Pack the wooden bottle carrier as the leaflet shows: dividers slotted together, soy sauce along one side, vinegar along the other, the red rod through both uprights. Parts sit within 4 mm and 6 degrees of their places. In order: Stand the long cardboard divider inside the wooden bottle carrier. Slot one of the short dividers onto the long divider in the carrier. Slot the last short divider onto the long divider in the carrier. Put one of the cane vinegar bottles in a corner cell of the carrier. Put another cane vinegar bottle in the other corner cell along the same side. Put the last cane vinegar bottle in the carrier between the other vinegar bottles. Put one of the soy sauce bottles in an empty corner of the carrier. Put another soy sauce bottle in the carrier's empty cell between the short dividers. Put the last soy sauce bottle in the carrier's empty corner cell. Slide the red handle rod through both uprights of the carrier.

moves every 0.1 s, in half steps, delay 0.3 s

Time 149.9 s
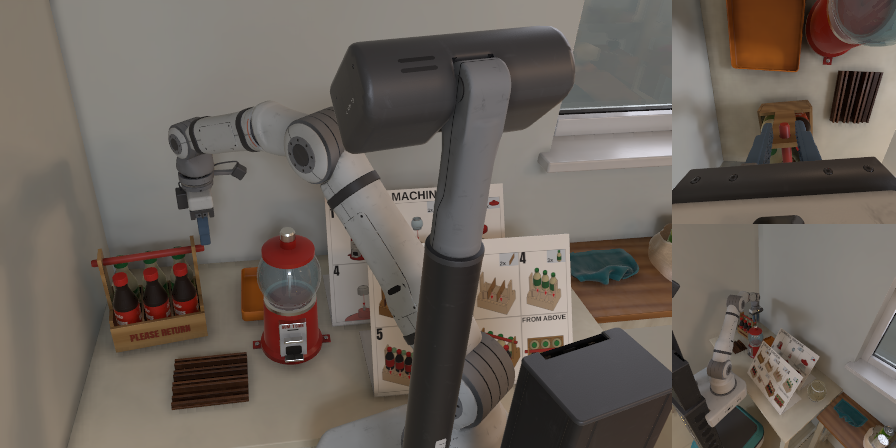C533 R430681516501600501527501404029e495598453

R504472501
R500490500
hold
hold
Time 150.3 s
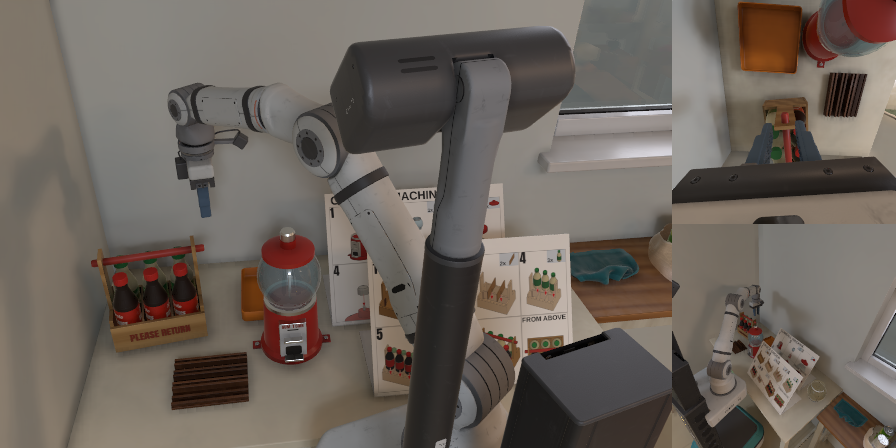C533 R432665517501600501527501404029e498594451

hold
hold
hold
hold
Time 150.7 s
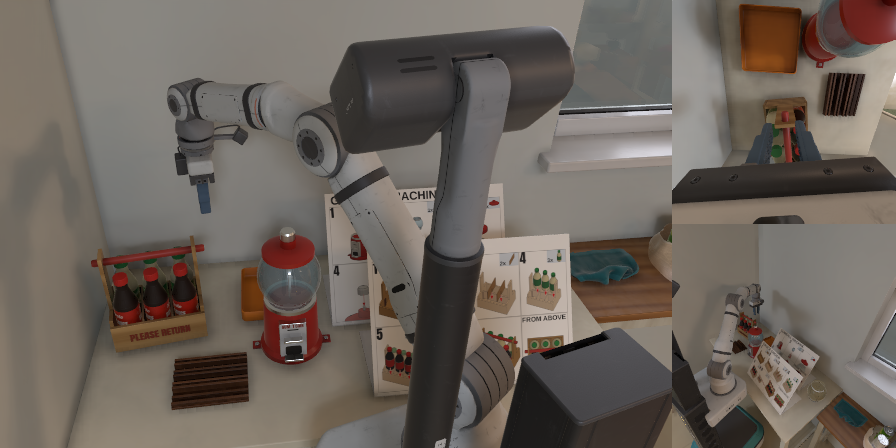C533 R432664517501600501527501404029e498594451

hold
hold
hold
hold
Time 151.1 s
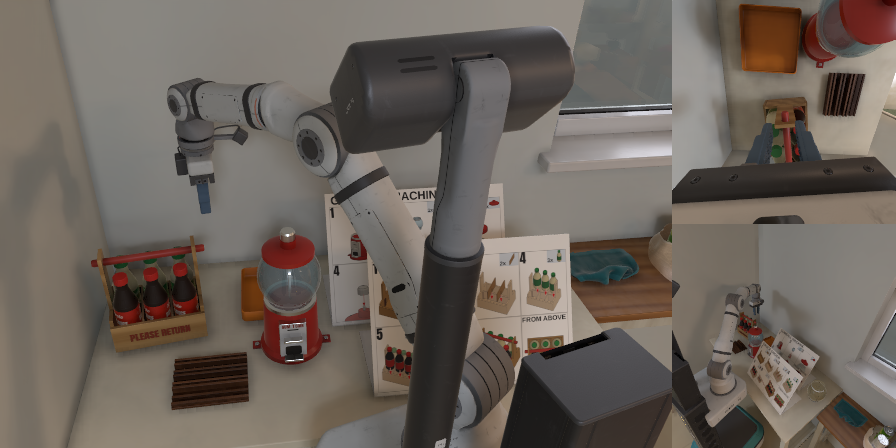C533 R432664517501600501527501404029e498594451

done
